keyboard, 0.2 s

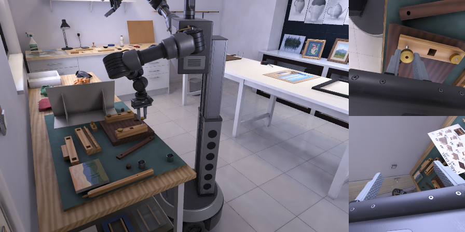R -445 15 1620, -53 50 -69, -7 78 62, 110. L -184 603 1231, 0 100 0, -85 0 -52, 26. Base. Camera 736, 1 43 90, 100 -1 0

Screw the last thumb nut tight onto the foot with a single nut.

L> f5 x26
